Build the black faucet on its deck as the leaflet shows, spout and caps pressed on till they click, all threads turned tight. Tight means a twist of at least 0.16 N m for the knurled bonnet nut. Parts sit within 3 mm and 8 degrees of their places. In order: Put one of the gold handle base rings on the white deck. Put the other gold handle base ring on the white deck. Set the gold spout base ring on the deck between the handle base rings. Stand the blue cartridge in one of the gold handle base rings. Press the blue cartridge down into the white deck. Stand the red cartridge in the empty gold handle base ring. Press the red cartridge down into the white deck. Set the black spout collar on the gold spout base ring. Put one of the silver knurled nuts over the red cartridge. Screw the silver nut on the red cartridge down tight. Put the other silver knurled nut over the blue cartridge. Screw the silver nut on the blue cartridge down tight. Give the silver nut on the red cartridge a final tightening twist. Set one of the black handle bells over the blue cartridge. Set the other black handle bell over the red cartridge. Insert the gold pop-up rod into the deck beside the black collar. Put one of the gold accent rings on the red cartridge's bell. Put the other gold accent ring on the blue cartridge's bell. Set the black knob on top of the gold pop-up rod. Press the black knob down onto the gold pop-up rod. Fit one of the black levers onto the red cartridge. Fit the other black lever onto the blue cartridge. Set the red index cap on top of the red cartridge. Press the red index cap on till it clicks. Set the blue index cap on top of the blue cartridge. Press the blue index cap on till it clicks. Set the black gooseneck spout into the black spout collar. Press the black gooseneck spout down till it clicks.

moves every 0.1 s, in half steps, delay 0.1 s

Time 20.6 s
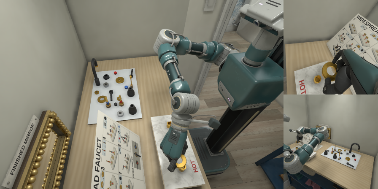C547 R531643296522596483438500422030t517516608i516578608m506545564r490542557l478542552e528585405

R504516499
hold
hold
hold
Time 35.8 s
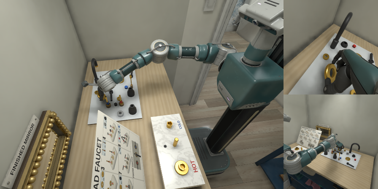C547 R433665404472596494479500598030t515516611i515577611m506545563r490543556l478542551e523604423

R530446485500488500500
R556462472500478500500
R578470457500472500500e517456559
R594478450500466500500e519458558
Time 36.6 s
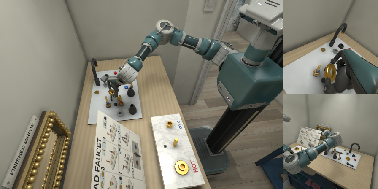C547 R458649391475596486449499586030t515516611i515577611m506545563r490543556l478542551e529587442

R599492445500464498500e514478520
R599492445500464500500e511482515
R597492445500464500500e508486508
R597490445499464498500e507486504
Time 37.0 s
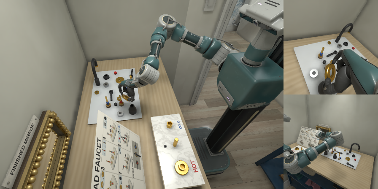C547 R478647379480596481429499570030t515517611i515577611m506545563r490543556l478542551e532583447

R598492443499464498500e504488499
R599492445500466498500e502488492
R599494445500466498500e499488485
R597494445500464498500e498488481
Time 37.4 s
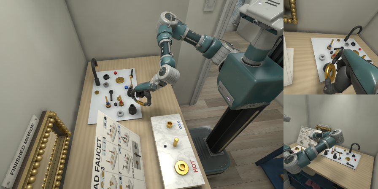C547 R498645368485596476414500551030t515517611i515577611m506545563r490543556l478542551e533580446

R597496445500464500500t502511497e497486477
R595502446500466500500
R588508451500468498500
R566516462500474498500
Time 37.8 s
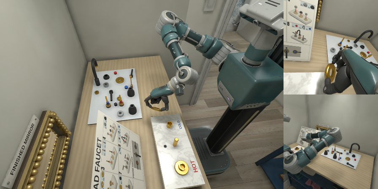C547 R518645357491596473404499528030t516517611i515577611m506545563r490543556l478542551e532577440

R543520475500482500500
R519514488498490500500
hold
hold
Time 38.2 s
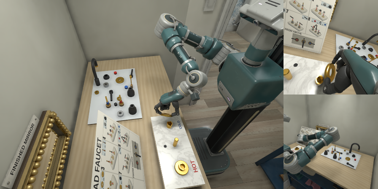C547 R527648351496596472401500514030t517517611i515577611m506545563r490543556l478542551e531579436

hold
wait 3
R500500498
hold
hold
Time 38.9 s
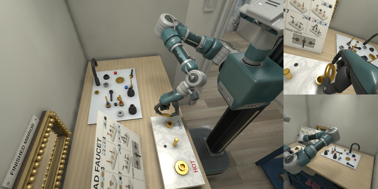C547 R527648351496596472401500514030t517517611i515577611m506545563r490543556l478542551e531579436

R503500497t499511497
hold
R503502495508500500500
R506504491523500497500
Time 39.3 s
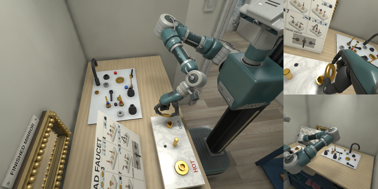C547 R527648351496596472401500514030t516517610i515578611m506545563r490543556l478542551e530579436

R508506483534500494500e502472431
R508508481539500493500
R508508483539500493500
R508508485539500493500
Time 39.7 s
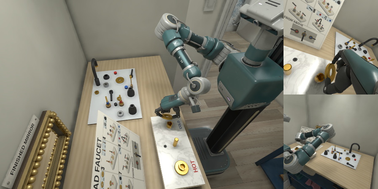C547 R528650349501600495401501514030t516517610i515578611m506545563r490543556l478542551e531575424

R508508483538500495500
R508510481538500495500
R508510481536500494500
R508510483537500492500e500530432
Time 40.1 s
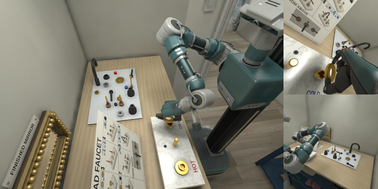C547 R530652347505597522401502515030t516517610i515578611m506545563r490543556l478542551e532574408

R508512483537500492500e494546437
R510516484537500492500e494558437
R508520485530500495500e495556450
R506526493517500498500e490560473
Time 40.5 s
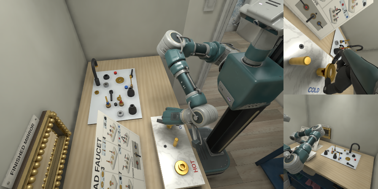C547 R531655345511588546401504515030t516517610i515578611m506545563r490543556l478542551e531581395

R502522499506500499500e490544491
R502512500e494524499
hold
hold
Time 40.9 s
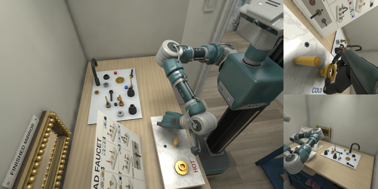C547 R532658344512586550401504516030t516517610i515578611m506545563r490543556l478542551e530590391

hold
hold
hold
R501500502
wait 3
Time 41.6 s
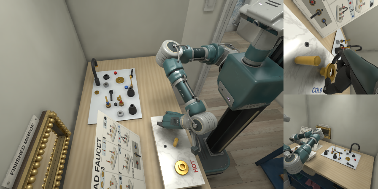C547 R532658345512586550401504516030t516517610i515578611m506545563r490543556l478542551e530590392

R504498501500500502500
Re495514503
R504502499500500502500
R502508500
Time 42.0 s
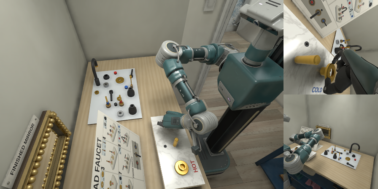C547 R532658345511586550401504516030t516517610i515578611m506545563r490543556l478542551e530591392

R502510500
R502508500
R502504499
hold
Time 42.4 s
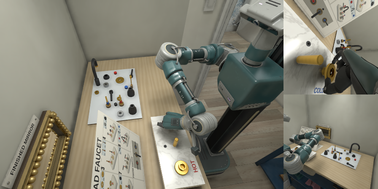C547 R532660345511586550401503516030t516517610i515578611m506545563r490543556l478542551e529593392

hold
R502500500
R502502500500500502500
R502512500491500502500e490524516
R504520501485500503500e486534523
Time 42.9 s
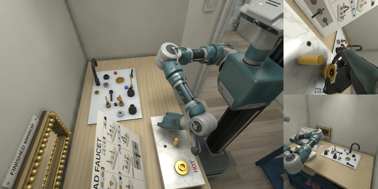C547 R532660345510586550401503516030t516517610i515578611m506545563r490543556l478542551e529593392

R503524503487500501500e490530518
R502520500e494520509
hold
hold
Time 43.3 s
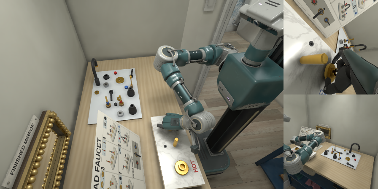C547 R532665345509590543401503515030t516517610i515578611m506545563r490543556l478542551e527599395

R502500500
hold
Rt501508498i501491498
Rt500503499i500497499
Rt500500501i500500501
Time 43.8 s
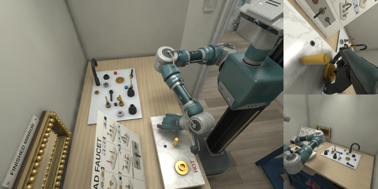C547 R532666345509590544401503515030t516517610i515578611m506545563r490543556l478542551e527599395

Rt500499503i500502503
Rt499499503i500502504
Rt500498503
hold
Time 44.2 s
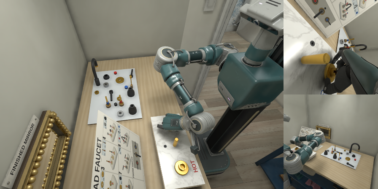C547 R532665345509589544401503515032t516516613i515580614m506545563r490543556l478542551e527599395

R502496500
R502490500
R502486500
R502482500t500499500i500501500m500499503r500499502l500499501
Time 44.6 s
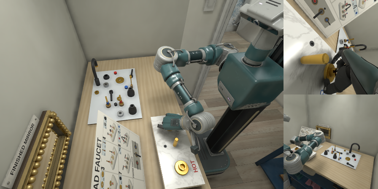C547 R532665345509589544401503515033t516515614i515580615m506545563r490543556l478542551e527599395

R499466504496500501500t500497500i500502500m500499506r500499504l501497503
R496450509491500502500i500503500m500500506l501498505
R481434528489500504500t499497500m500500506r500499506l501499503e499440555
R468426550487500503500m500500505l500500502e508406580
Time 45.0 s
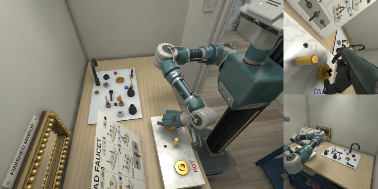C547 R531658345509591541401503515035t516512614i515582615m506544568r490541559l479539554e527595398

R450432572485500503500m500499504r500499505l500500502e520388605
R443448585483500502500r500500502e520418624
R437466592483500502500m500500501r500500502l501500502e513470637
R435478594483500504500
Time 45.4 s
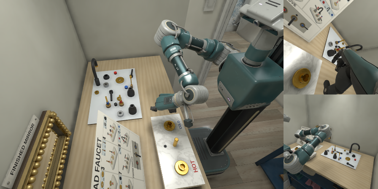C547 R522645358507595531401502515037t515511614i515583615m506543574r490540565l478539557e530577418

R431488593483502504500l500500502
R433492593483502504500
R433498593485500505500
R433498593485500505500e542530617
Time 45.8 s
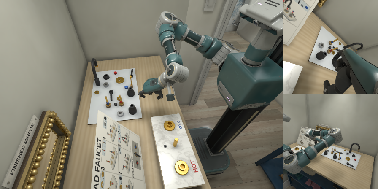C547 R508642377505598519401502515038t515511614i515583615m506544574r490540566l478539559e533579446

R433498593485500505500e549530608
R433498593483500504500e553534599
R435500594483500504500e555538589
R433500593483500504500e554538576
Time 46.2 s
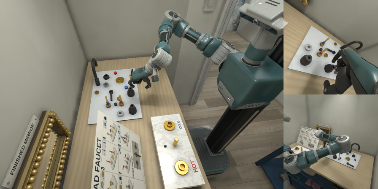C547 R494642397502600507401501515038t515511614i515583615m506544574r490540566l478539559e543586468

R433498591483500504500e552534566
R433500591483500504500
R433504591485500505500
R433510593485500505500
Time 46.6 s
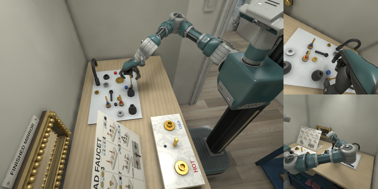C547 R479642416500600495401501515038t515511614i515583615m506544574r490540566l478539559e553593482

R435520592483500504500
R438534588483502504500
R442552579483502504500e513526513
R451568567483500504500
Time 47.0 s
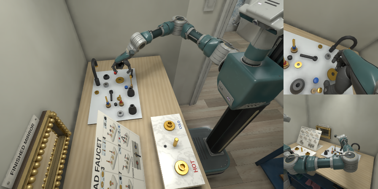C547 R466647435498598483401500515038t515511614i515583615m506544574r490540566l478539559e559599488

R466578549485500505500
R481580530486500505500
R493562513491500504500
R500538502493502503500
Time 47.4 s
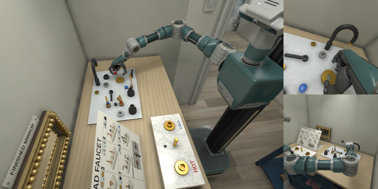C547 R457662445495596472401499515038t515511614i515583615m506544574r490540566l478539559e559606489

R502516499
hold
hold
hold
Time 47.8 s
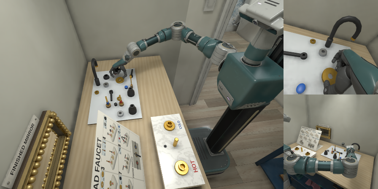C547 R457667446494595469401499516038t515511614i515583615m506544574r490540566l478539559e559608489

hold
hold
R503496495
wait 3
R504500509
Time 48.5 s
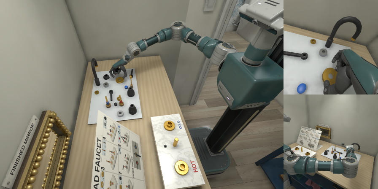C547 R457667446494595469401499516038t515511614i515583615m506544574r490540566l478539559e559608489

R506502520
hold
hold
R502498499
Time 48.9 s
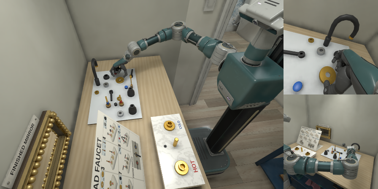C547 R458667449494595469401499516038t515511614i515583615m506544574r490540566l478539559e561608490

hold
R502500499
R502514499500500498500
R503528497
R503534497
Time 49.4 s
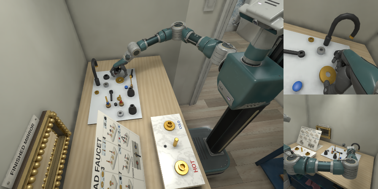C547 R457669449495595470401499516038t515511614i515583615m506544574r490540566l478539559e560608490

R502532499e494506499
R502524500e494504499
R502518499e497504497
Re497504497
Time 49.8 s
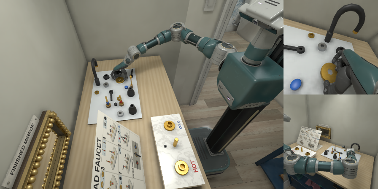C547 R457675449495595470401500516038t515511614i515583615m506544574r490540566l478539559e559610489

hold
hold
hold
R503506497t501505493i501496493
R503508497
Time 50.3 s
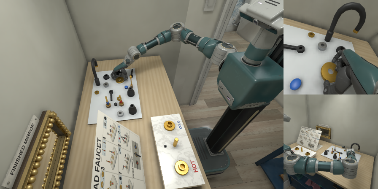C547 R457676449495595470401500516038t515511614i515583615m506544574r490540566l478539559e559610489

R502508499t500502498i500498497
Rt499501503i499497503m500500499r500500499
Rt499502504i500495504m500500497r500500497l501500497
hold
